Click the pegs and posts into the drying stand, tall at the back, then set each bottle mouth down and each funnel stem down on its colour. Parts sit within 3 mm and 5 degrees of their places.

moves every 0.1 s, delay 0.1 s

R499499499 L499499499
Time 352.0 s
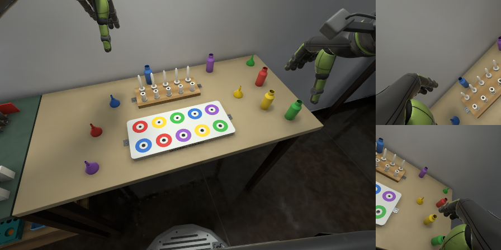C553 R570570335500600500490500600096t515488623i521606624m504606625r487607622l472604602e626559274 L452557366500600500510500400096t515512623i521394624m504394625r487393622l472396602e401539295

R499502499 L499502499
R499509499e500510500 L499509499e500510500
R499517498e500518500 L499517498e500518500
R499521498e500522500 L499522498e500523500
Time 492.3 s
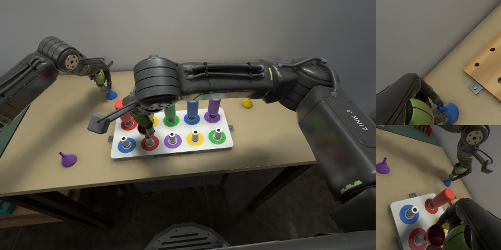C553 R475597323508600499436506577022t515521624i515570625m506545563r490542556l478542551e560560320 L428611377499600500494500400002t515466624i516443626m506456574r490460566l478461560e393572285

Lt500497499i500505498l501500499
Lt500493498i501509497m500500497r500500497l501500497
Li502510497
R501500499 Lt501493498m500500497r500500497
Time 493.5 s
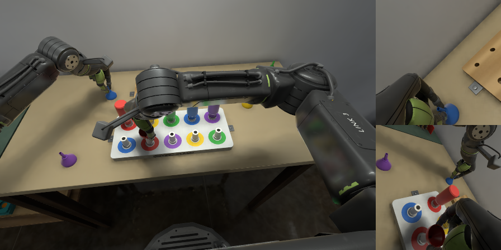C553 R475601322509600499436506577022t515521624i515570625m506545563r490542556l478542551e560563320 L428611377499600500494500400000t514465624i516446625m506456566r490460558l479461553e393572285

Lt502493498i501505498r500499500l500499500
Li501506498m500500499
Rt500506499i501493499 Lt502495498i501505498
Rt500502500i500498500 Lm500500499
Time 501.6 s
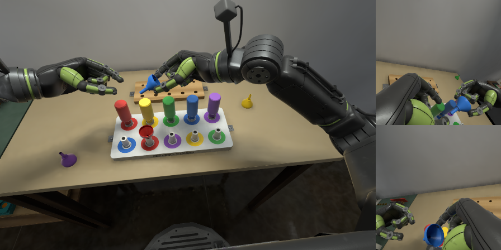C553 R485570333417549474478514597022t515520624i515570625m507545563r490542557l478542551e594581304 L458567330592536487489493401013t515474624i515433625m507457570r490459564l478461558e375578251

R483505491509492486500 L481504490509511512500m500500502r500501501
R482504491509492487500 L481504490509511512500m500500502
R482504491509492487500 L481504490510512512500m500500502
R482505491509492486500 L481504490509512512500
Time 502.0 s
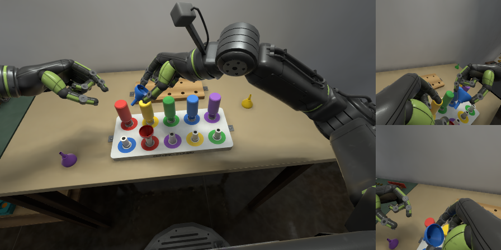C553 R478574330433569472468507595022t515520624i515570625m507545563r490542557l478542551e585575311 L449571326581554479473504404013t515474624i515433625m506457573r490460566l479461560e373577249

R483505491509492486500 L482504490509511512500
R483505491509492486500 L482504489510511512500
R483505491509493487500 L482504489509511512500
R482506491509493487500 L482504489509511512500
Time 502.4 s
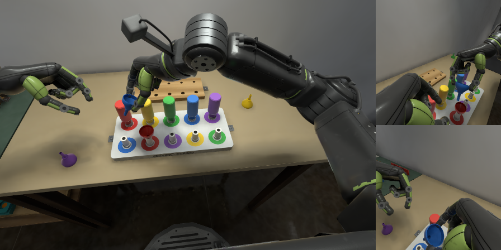C553 R471577327453585475457503590022t515520624i515570625m507545563r490542557l478542551e573567317 L440574321566571475455511411013t515474624i515433625m506457574r490460566l479461560e373575248

R482506490509492486500 L482504490509511512500
R483506490509492486500 L482505490509511512500
R484508491509492487500 L482505489509511512500
R486510491509492488500 L482505488509511512500
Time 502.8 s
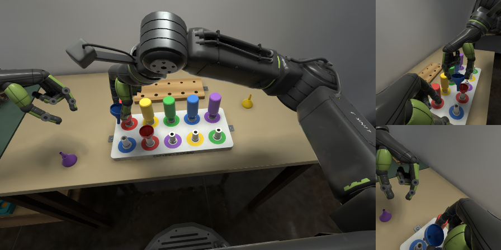C553 R463580324475595482447502585022t515520624i515570625m507545563r490542557l478542551e559560320 L431577317547585477439513422013t515474624i515433625m506457574r490460566l479461560e371572246

R490516493508493489500 L482505489509512512500
R494522495507494490500 L482505489509512512500
R498524496506495491500 L484507489509511512500e495487486
R500522496505496493500 L485510489509511512500
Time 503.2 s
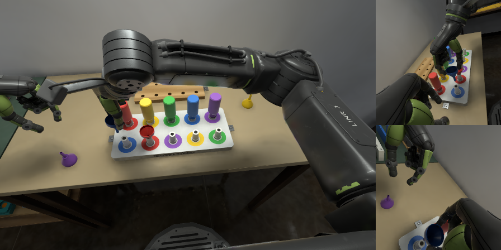C553 R459588322494599492438503579022t515520624i515570625m507545563r490542557l478542551e550557321 L421580313527595483424510436013t515474624i515433625m506457574r490460566l479461560e370569243

R501513498 L489516491509511512500
L494525494509511511500
R501499499500500500500 L499533497508510510500
L501538498507508509500
